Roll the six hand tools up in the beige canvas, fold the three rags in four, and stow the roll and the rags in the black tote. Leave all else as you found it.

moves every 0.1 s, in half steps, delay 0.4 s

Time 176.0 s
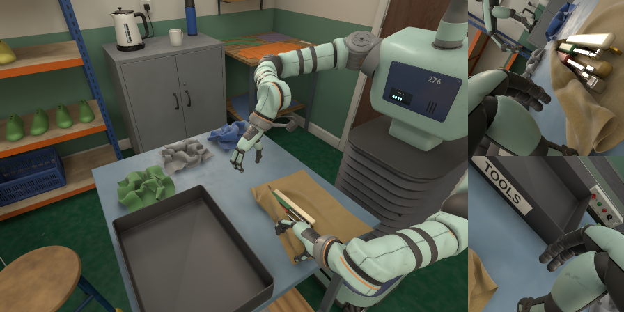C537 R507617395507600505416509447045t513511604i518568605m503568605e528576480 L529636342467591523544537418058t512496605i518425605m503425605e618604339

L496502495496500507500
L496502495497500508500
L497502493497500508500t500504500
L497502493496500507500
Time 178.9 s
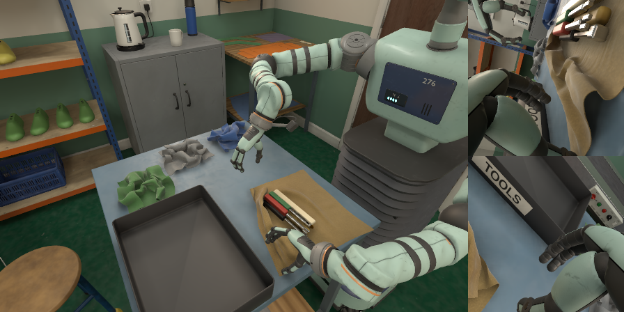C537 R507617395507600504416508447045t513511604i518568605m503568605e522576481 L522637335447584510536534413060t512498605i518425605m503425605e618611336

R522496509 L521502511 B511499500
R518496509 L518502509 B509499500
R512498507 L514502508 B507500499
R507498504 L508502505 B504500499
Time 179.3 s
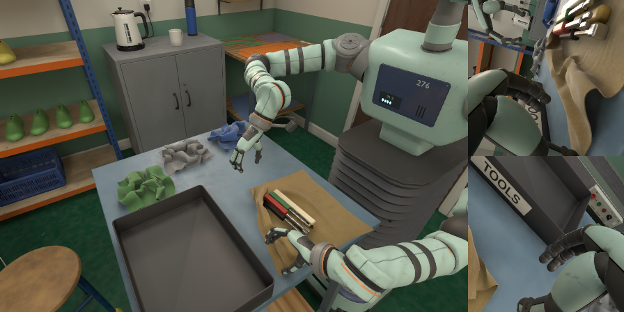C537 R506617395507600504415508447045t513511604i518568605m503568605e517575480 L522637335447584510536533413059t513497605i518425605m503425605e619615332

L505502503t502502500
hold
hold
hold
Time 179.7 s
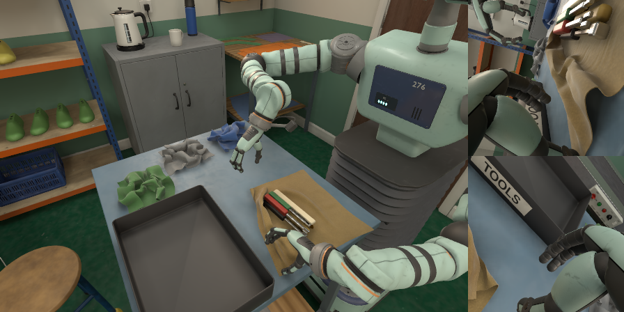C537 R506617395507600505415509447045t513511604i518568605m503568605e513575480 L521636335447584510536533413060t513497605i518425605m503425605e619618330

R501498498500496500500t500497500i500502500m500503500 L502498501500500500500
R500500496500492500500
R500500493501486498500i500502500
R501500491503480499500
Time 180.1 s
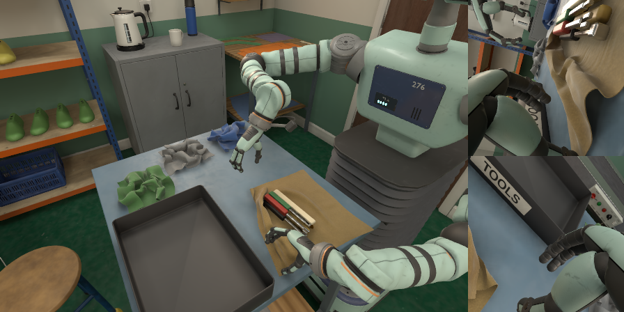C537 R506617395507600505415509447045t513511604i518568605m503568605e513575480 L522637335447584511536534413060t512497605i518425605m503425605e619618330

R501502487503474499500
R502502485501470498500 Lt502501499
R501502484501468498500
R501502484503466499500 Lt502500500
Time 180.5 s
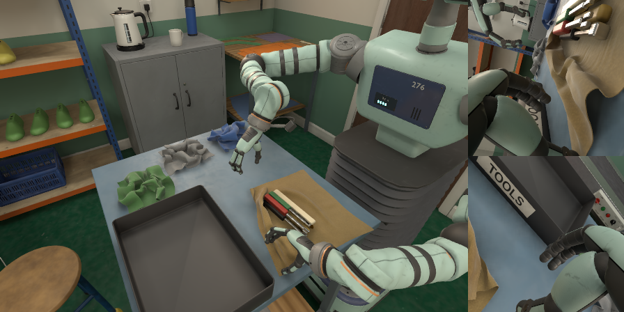C537 R506618394508600506420510441050t513508604i518570605m503571605e513575480 L521636335447584510536533413060t513498605i518425605m503425605e619618330

R501504484503466499500
R499504483501468498500
R502504482501468498500
R502504482503466499500 Lt501500500
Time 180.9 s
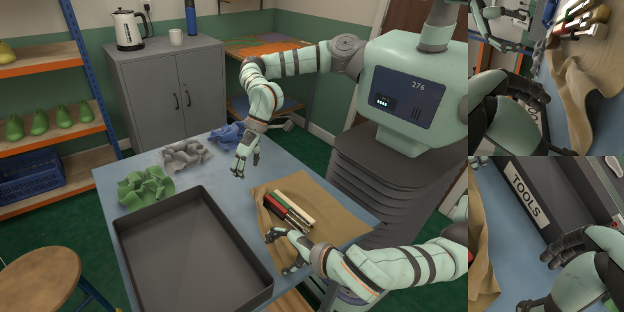C537 R506618391507599509434511426050t513508604i518570605m503571605e513577479 L522637335447584510536533413060t513498604i518425605m503425605e619618330

R501502484503466499500 Lt501499500
R501502484501466498500
R501504484502466497500
R502504482504466498500
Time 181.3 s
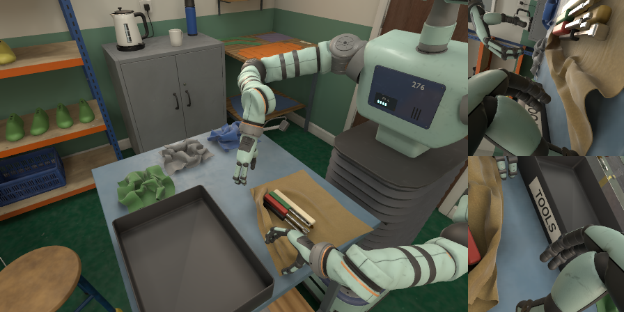C537 R505620387505599512455513412050t513508604i518570605m503571605e514579476 L522637335447584510536533413060t513498604i518425605m503425605e619618330

R502504482504468500500
R504506482504468500500
R510508480504466500500
R513510480505468503500
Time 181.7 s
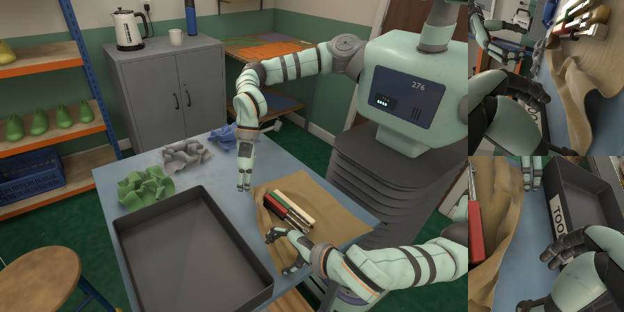C537 R505621383503599516480516403050t513508604i518570605m503571605e514580472 L522637335447584510536533413059t513497604i518425605m503425605e619618330

R514510478507468504500
R514510478508468503500
R514512478508468503500 Lt501499501
R514512481508468503500
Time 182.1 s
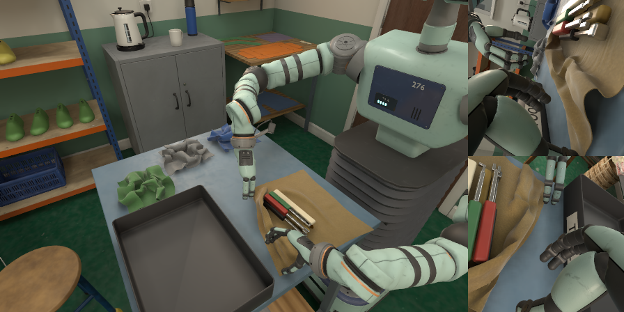C537 R506624378498598520508520402050t513508604i518570605m503571605e515582463 L522637335447584510536533413059t513497604i518425605m503425605e619618330

R513510482506470501500
R511508483506472501500
R508508486503478502500
R507508493502486501500
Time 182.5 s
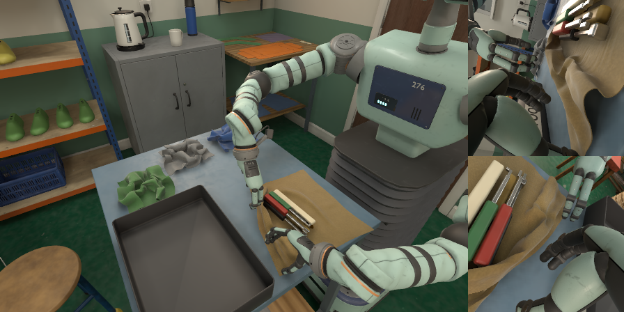C537 R508626374491597524528525407050t513508604i518570605m503571605e516582456 L522637335447584510536533413059t513497604i518425605m503425605e619618330

R505510496502492501500
R503508499502496501500
R502508501 Lt501500499
R502510501
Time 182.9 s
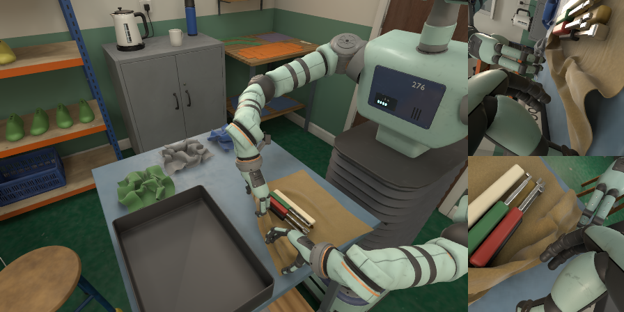C537 R510629370485595526547530417050t513508604i518570605m503571605e519583447 L522637335447584510536533413059t513496605i518425605m503425605e619618330

R502512501
R502512501
R501512503
R501512503
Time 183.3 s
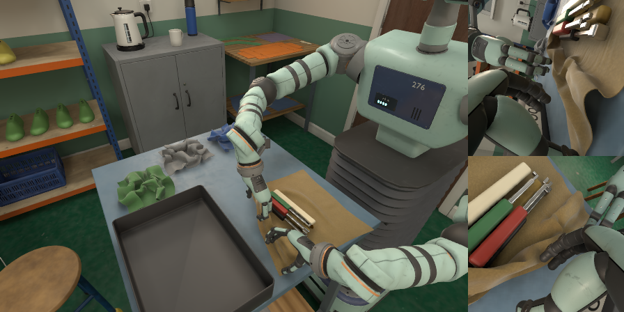C537 R510632369484595526550531419050t513508604i518570605m503571605e519584446 L522637335447584510536533413059t513496605i518425605m503425605e619618330

R503512502
R503510502 Lt501500501
R502506501
hold
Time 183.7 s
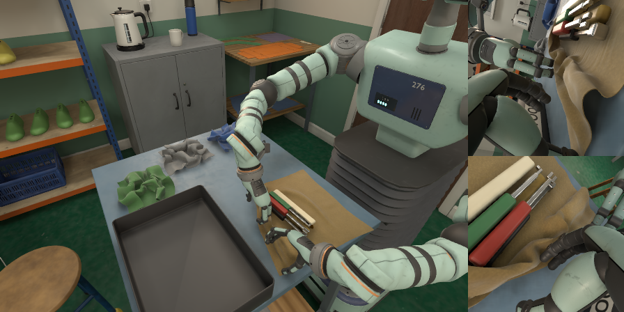C537 R510635369484595526550531419050t513508604i518570605m503571605e520586446 L522637335447584511536533413059t513497604i518425605m503425605e619618330

Ri500502501 L500498500
Ri500503501 Lt501501500
R498502503i500504501
R492502502
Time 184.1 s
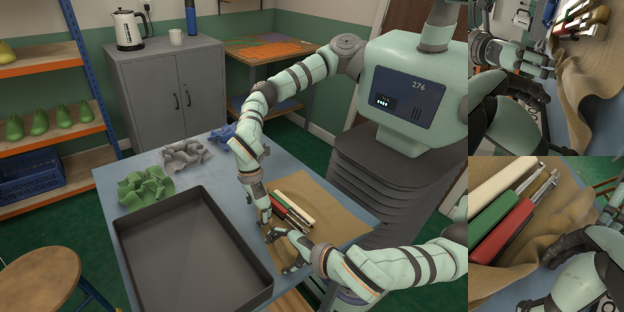C537 R511637369484595526550530419049t513508604i518569605m503571605e521587446 L522637335447584511536534413059t513497605i518425605m503425605e619618330

R487504499i500505500
R485504498
R482504498
R480504497 Lt500502499
R483504497i499504500
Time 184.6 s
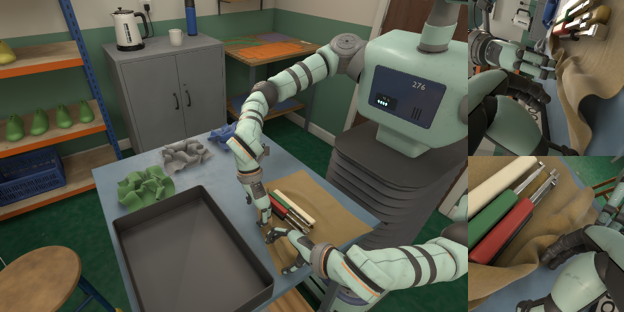C537 R510637369484595526550530419050t513508604i518569606m503571605e521587446 L522637335447584511536533413059t513496605i518425605m503425605e619618330

R483504497
R480504497i499505500
R480504497
R482504498
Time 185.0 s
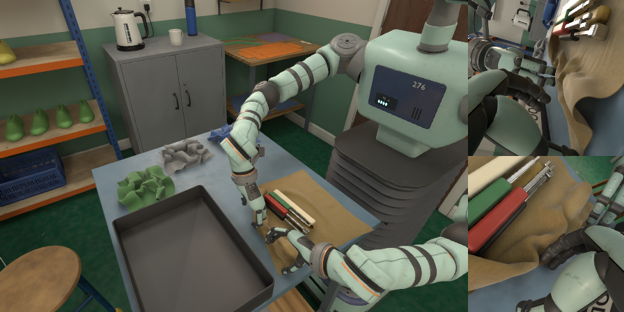C537 R507637368484595526550530419050t513508604i518570605m503571605e522586443 L522637335447584511536534413059t513496605i518425605m503425605e619618330

R482504498
R482504498
R483504497
R485504498 Lt501500501
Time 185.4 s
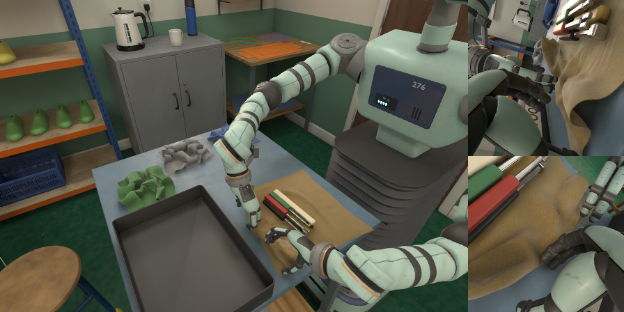C537 R503637366485595525550530419051t513508604i518570605m503571605e523585440 L522637335447584511536534413060t513497604i518425605m503425605e619618330

R490504501
hold
hold
Ri498503500
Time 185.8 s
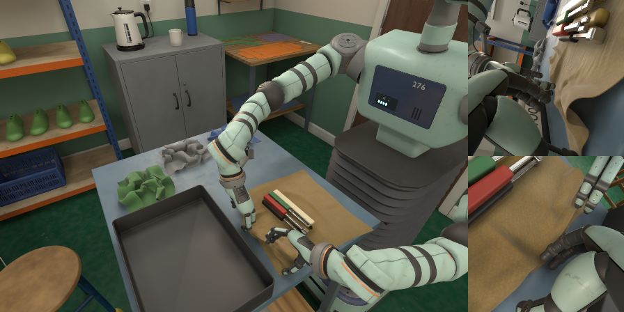C537 R499637365485595525550530419051t513508604i518571605m503571605e524583436 L522637335447584511536534413060t513498604i518425605m503425605e619618330

Lt501500500
R500496504i498502501
R501486506
R505470508
R511456509i501498500 Lt500500499
R520452510
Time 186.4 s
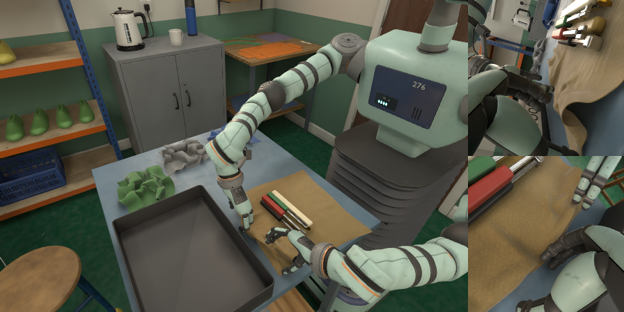C537 R498637365484595525550530419051t513508604i518571605m503571605e525583435 L522636335447584511536534413060t513497605i518425605m503425605e619618330

R529454513500504500500i501498499
R546468517498508499500
R560484521498512499500
R568494523499514497500
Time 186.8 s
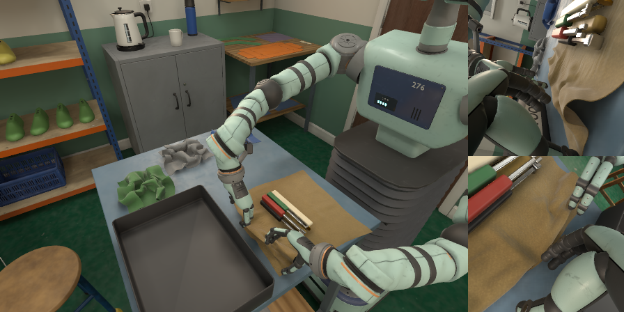C537 R499632366484595526550531419052t513508604i516573606m503571605e522581438 L521637335447584510536533413059t513497605i518425605m503425605e619618330

R572496524498516496500 Lt501500501
R573496522497516498500
R573498522498514499500
R572498521499514497500
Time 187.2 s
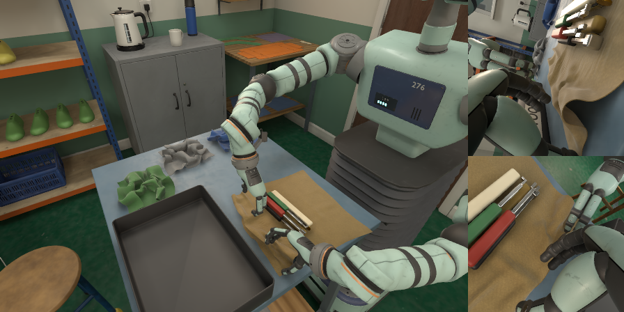C537 R509625369485595526545530416051t513508604i517571605m503571605e518581447 L522637335447584511536534413059t512497604i518425605m503425605e619618330

R572498521499516497500
R571496523498516496500
R571496523498514496500
R567502521498512499500
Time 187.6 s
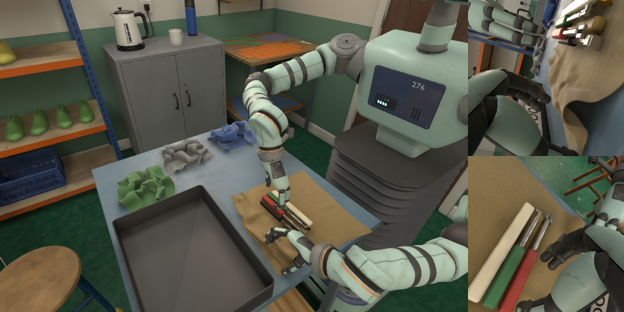C537 R525625374488596526535528411051t513508604i517571605m503571605e516582455 L522637335447584511536534413059t513497605i518425605m503425605e619618330

R564508518498512499500
R556518516
R545526511501502498500
R531526507
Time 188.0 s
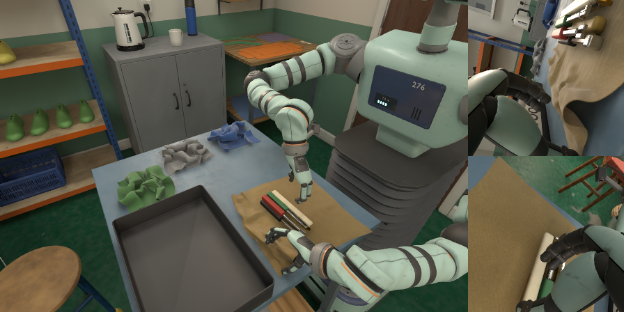C537 R540625378493596525525526407051t513508604i517571605m503571605e516583458 L522637335447584511536534413059t513497605i518425605m503425605e619618330

R520522505 Lt501501499
R511516505
R507512504
R503512502
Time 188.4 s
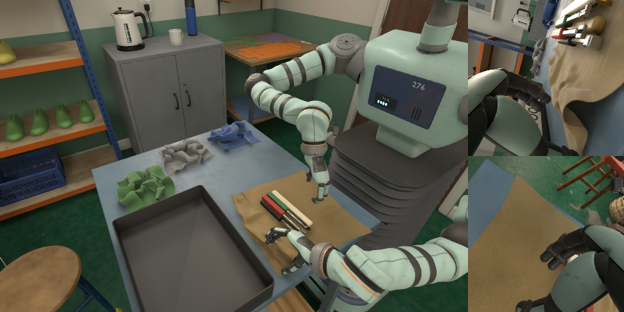C537 R553630382494597525520526405051t513508604i517571605m503571605e517586458 L522637335447584511536534413059t513497605i518425605m503425605e619618330

R503512502
R503512502
R502512501
R500510500 Lt501500501
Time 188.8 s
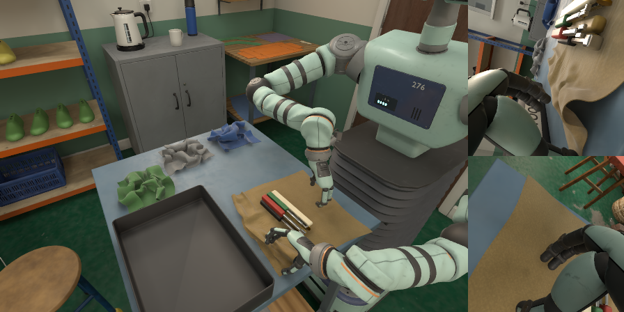C537 R555634382495597525520526405051t513508604i517571605m503571605e518589458 L522637335447584511536534413059t513497604i518425605m503425605e619618330

R502508501
R502504501
Lt501500500
R501502503 Lt501500500
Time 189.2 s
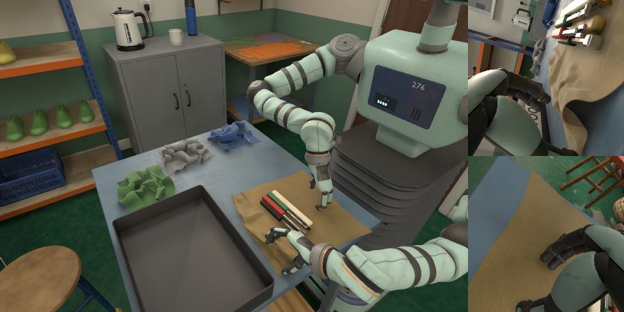C537 R555637382495597526520526406051t513508604i517571605m503571605e519591458 L522637335447584511536534413059t513497604i518425605m503425605e619618330

hold
R502502504i501501501
R506502506
R511502509m501501501
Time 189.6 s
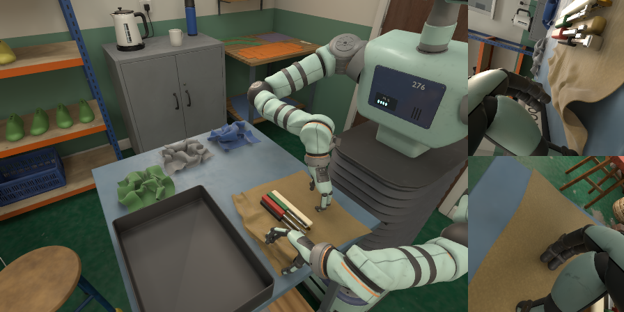C537 R556638382495597525520525405050t513508604i517570605m503570605e519591458 L522637335447584511536534413059t513497605i518425605m503425605e619618330

R513502513m501500500
R515502514
R517504515
R515504514
R515502514i502501500m499500500
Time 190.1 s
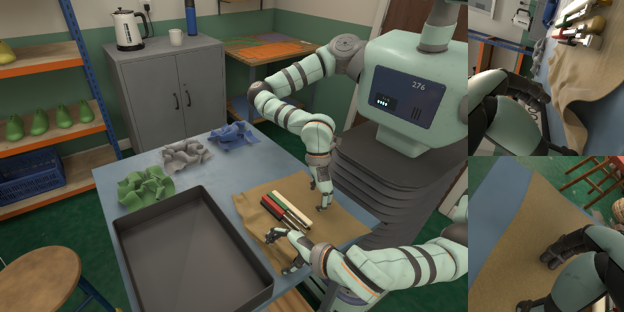C537 R556637383495597525520525405050t513508604i517570606m503571605e519592459 L522637335447584511536533413059t513497605i518425605m503425605e619618330

R517502515
R517504515e505512503
R515502514 Lt501501500
R514502511i501502500
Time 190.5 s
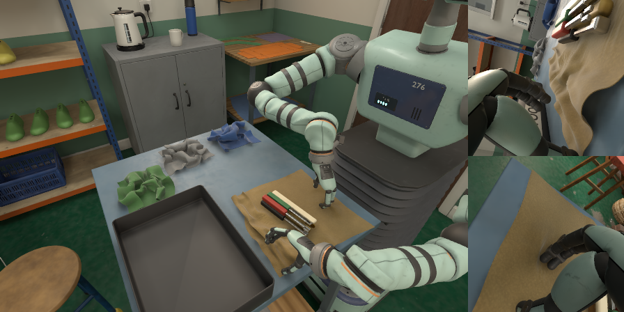C537 R559637385495597524520525405050t513508604i517570606m504570605e519592459 L522637335447584510536533413059t513497605i518425605m503425605e619618330

R514502511
hold
hold
hold
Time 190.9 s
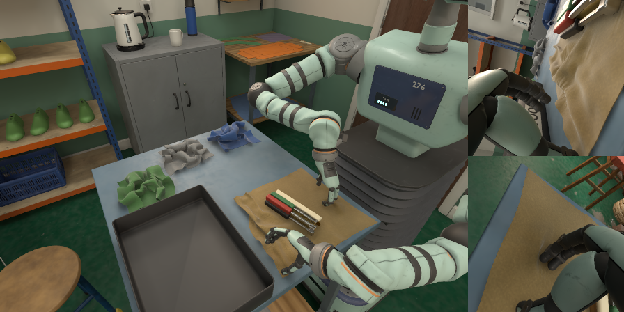C537 R562637388495597524520525405050t513508604i518570605m503570605e519593460 L522637335447584510536533413059t513497605i518425605m503425605e619618330

Rm501500500
hold
hold
R502498504t500501501i501501500m500499500 L503494502499500497500t500496500i500504500m500504500
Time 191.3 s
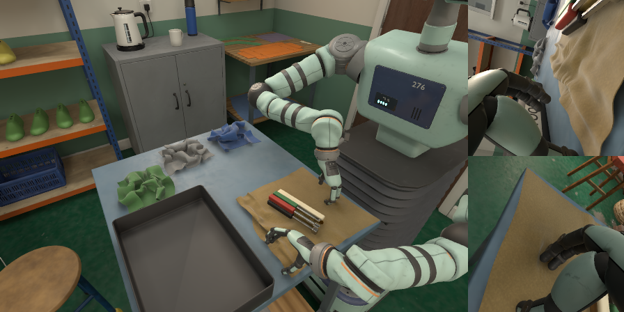C537 R564637388495597525520525405050t513508604i518570605m503570605e519593460 L522637335447584511536533413059t513497605i518425605m503425605e619618330

R502494504500498500500 L503488502500498493500i500505500m500505500
R500486504 L506480501498498487500t500495500i500505500
R500478504497498501500t500501500i500499500 L508474503497498482500t500498500i500501500m500501500
R501472503496498500500 L510468504498496477500t500492500i500505500m500503500
R498470503496498500500i499499500 L514466504498494473500t500499500i500501500m500501500
R496470507496496500500i499499500 L519466507498494473500t500493500i500505500m500503500
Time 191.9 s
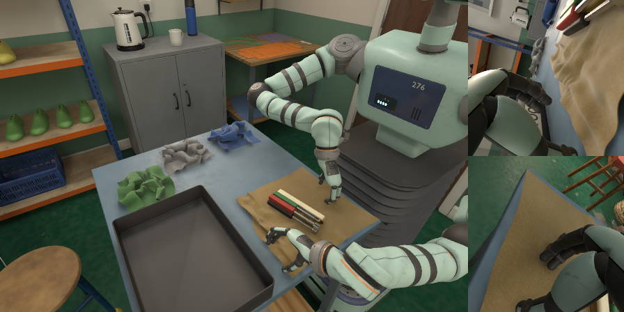C537 R564637389495597524520525405050t513508605i519571605m504570605e519593460 L522635335450586510538532413052t513494605i518429605m503429605e619617329

R493474512494492499500 L528470512500496474500t500502500i500498500m500499500
R489480517492490497500 L541476521499496478500i500498500m500499500
R484486523492488495500 L550484529499496483500
R480492528492486495500 L559490534500496486500
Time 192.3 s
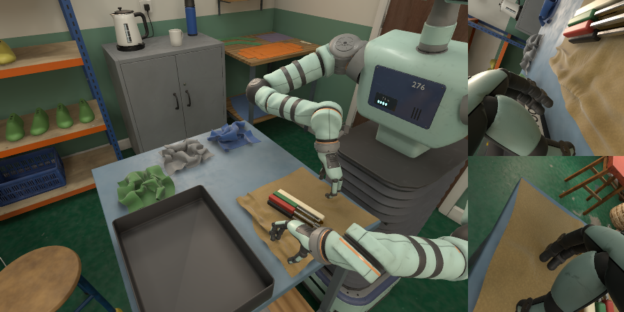C537 R563631389495598521522522405048t513509605i518570605m504570605e518590461 L525629335467594506546522414045t513489605i518432605m503431605e617612324

R479496530490486496500 L565492536500496486500
R479496530489486495500 L567492537498496487500e539506487
R479496530489486495500 L564494537500496488500e537506490
R479496530490486496500 L562494536500496488500e533502488
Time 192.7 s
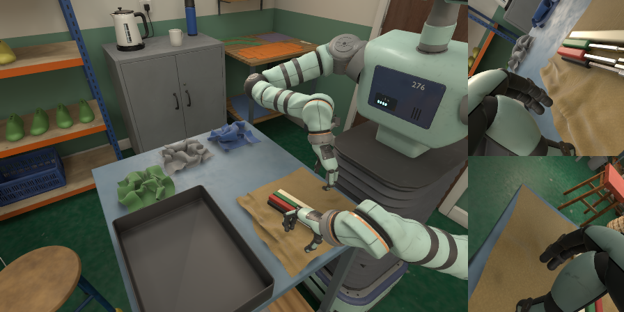C537 R560628393496599515530516406048t513509605i518570605m504570605e516589469 L535626340481598504552514416047t513490605i518431605m503430605e620608319

R481496526492486497500 L560494532500498488500
R485496521492488497500 L551494527501498491500
R487496518494492499500 L540494523501498491500
R490498513497494498500 L529496518
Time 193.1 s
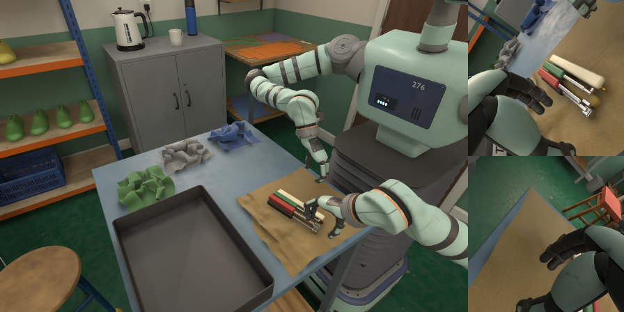C537 R555627399498600506541507409048t513509605i518570605m504570605e517589482 L549624348490599503556508418047t513491605i518431605m503430605e630609316

R495498508497496498500 L519496512500500496500
L511496505
L506498501500500500500
L502498501
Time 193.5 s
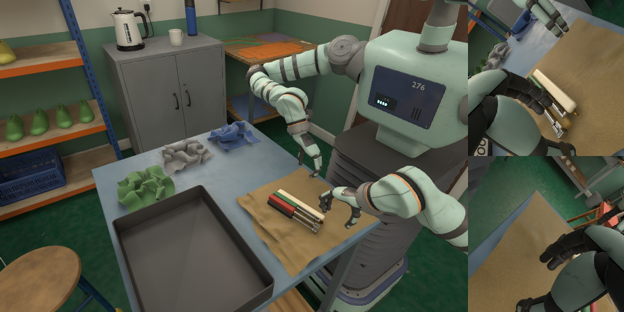C537 R552627403499600501548501412048t513509605i518570605m504570605e519589492 L559624354497600502558504419047t513491605i518431605m503430605e636608313

R502496501
hold
hold
hold
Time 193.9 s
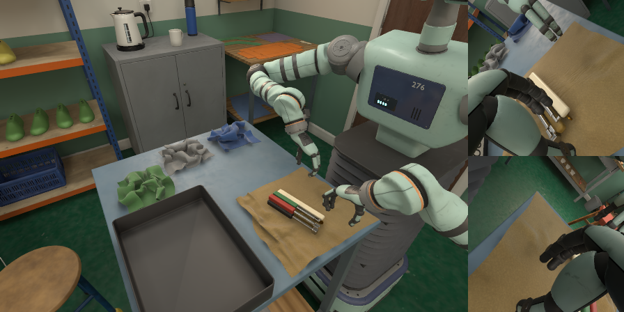C537 R551627404500600499549500413048t513509605i518570605m504570605e519589494 L561624355498600502558503419047t513491605i518431605m503430605e637608312

L500498500
hold
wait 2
B496500500
B485500501
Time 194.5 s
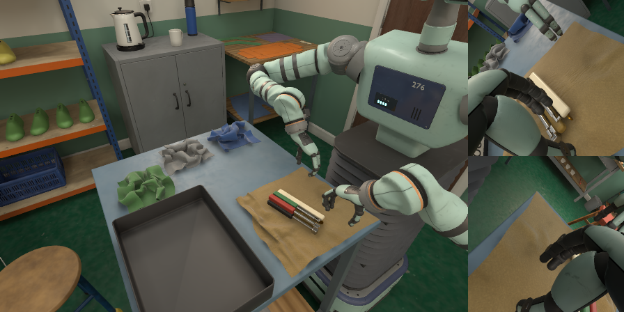C537 R551627404500600500549500413048t513509605i518570605m504570605e519588494 L561624354498600502558503419047t513491605i518431605m503430605e637608312

B474500502
B473500502
B483500501
hold
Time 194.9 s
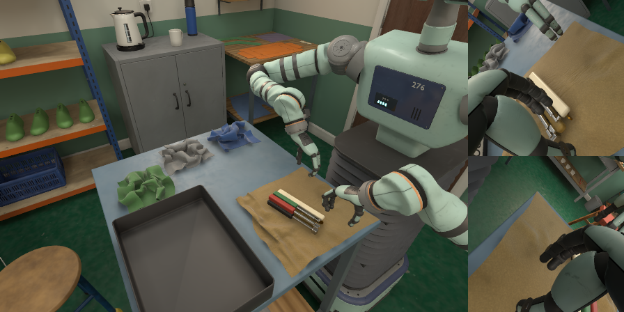C537 R551627404500600500549500413048t513509605i518570605m504570605e520588494 L561624355498600503558503419047t513491605i518431605m503430605e638608312

hold
hold
hold
hold
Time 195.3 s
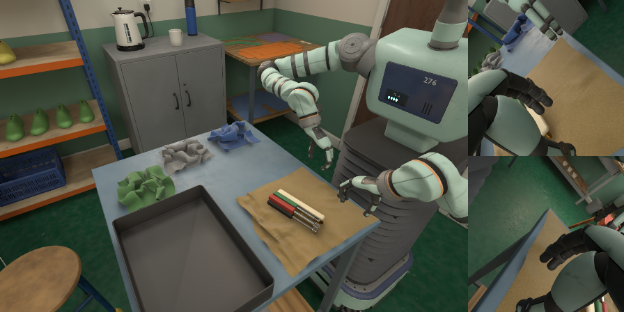C537 R562626410499600499550500413048t513509605i518570605m504570605e528588499 L572622361497600502559503419047t513491605i518431605m503430605e647608318

R510494506
hold
hold
hold
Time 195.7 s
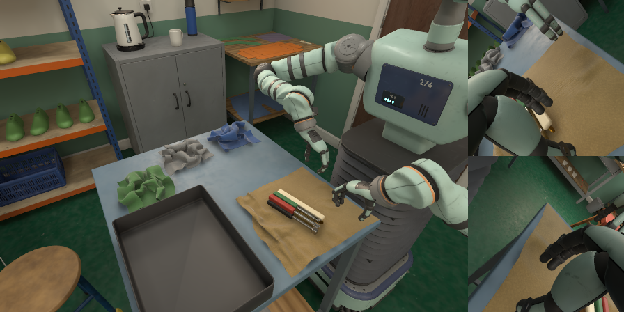C537 R559627409500600500550500413048t513509605i518570605m504570605e528588498 L569624359498600503559503419047t513491605i518431605m503430605e646608318

R501500503 L508502505
R501502506500498500500 L518506513500498500500
R500506507 L528512520
R497512508500498500500 L535516524500498500500
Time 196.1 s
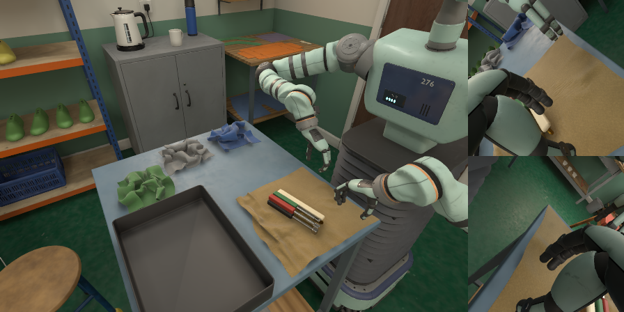C537 R560627409500600500550500413048t513509605i518570605m504570605e528589498 L570624359498600502559503419047t513491605i518431605m503430605e646608318

R494516510500496500500 L541522528498496499500
R493516512500494500500 L544526532498496499500
R494514510 L540524530500496500500e535526520
R496512507500498500500 L535520527e530524519
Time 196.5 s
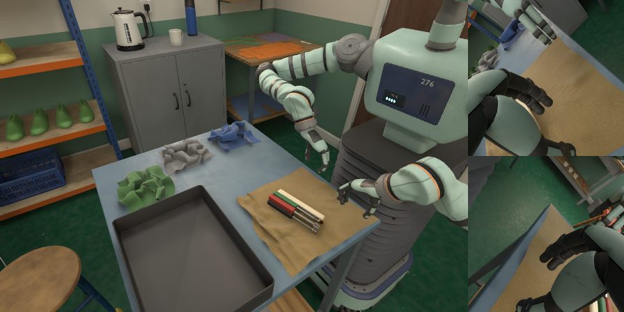C537 R559629410500600500551499414048t513509605i518570605m504570605e528589499 L574626363498600502560503420047t513491605i518431605m503430605e649609318

R497508505500498500500 L528514520501498498500e520516513
R498504503 L519508512
L508502505
R502498501
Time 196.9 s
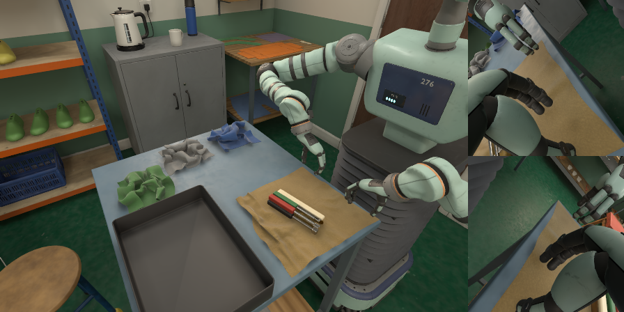C537 R558633412501600499553499415048t513509605i518570605m504570605e530590502 L583632369498600502562503422047t513491605i518431605m503430605e657614321

hold
hold
R502504501 L502504501
R502510501 L503510502
R501512503 L503512502
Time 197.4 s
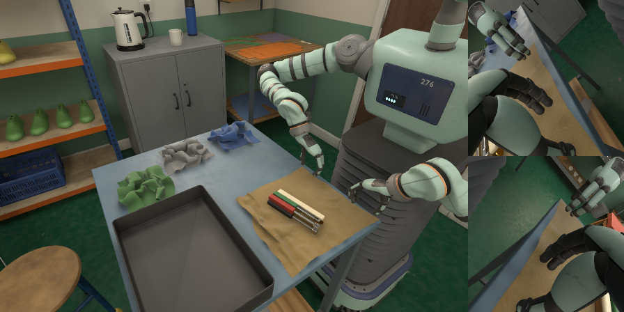C537 R557634413501600500554499416048t513509605i518570605m504570605e530591503 L586634371499600502563502422047t513491605i518431605m503430605e661616323

R501512503 L502512501
R502512501 L502512501
R502512501 L503512502
R502512501 L503512502
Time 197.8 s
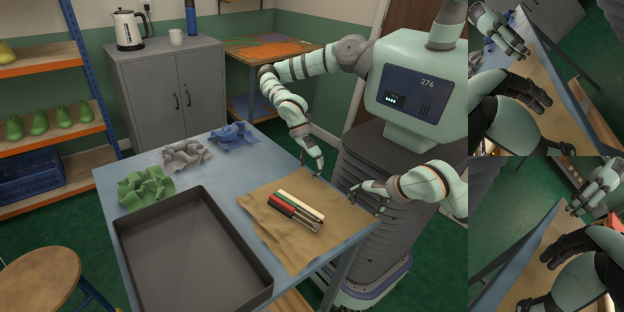C537 R557636413501600499554499416048t513509605i518570605m504570605e531592503 L586636371499600502563502422047t513491605i518431605m503430605e662617323

R502510501 L502510501
hold
hold
R501506498498498499500t500505500i500495500m500495500 L499504502t501495500i500505500m500505500
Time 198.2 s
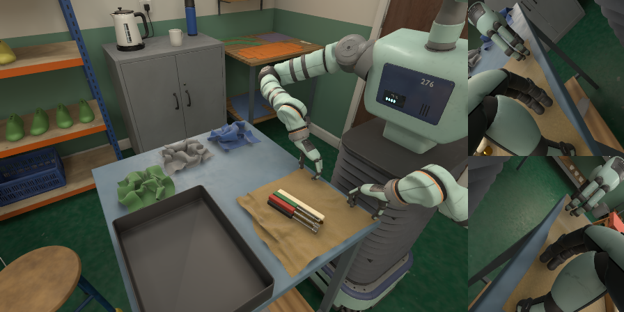C537 R557639413501600500554499416048t513509605i518570605m504570605e531594503 L586639371499600502563502422047t513491605i518431605m503430605e663619325

R503506495 L498504503
R503504495t500505500i500495500m500495500 L497504505500500500500i500505500m500505500
R503506495t500501500i500495500m500495500 L496504507i500505500m500505500
R504506493i500495500m500495500 L496504507i500505500m500505500
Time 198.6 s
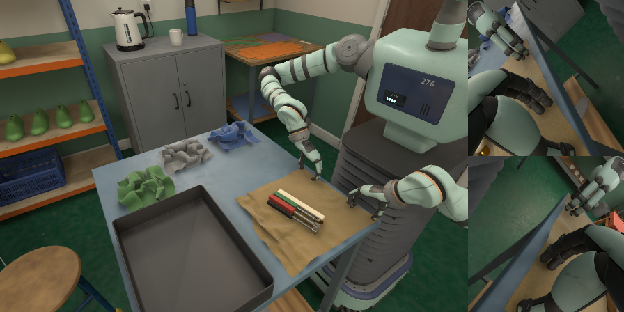C537 R557639413500600500554500416048t512509604i517569605m504569605e532594503 L586640372499600502563502422048t512491604i518431605m503430605e663619326

R503504495i500495500m500495500 L496504507t500499500i500505500m500505500
R503504495t501501500i500495500m500495500 L496504507i500506500m500505500
R503504495i500495500m500495500 L496504507i500505500m500505500
R505504496i500495500m500495500 L497504505t501499500i500505500m500505500
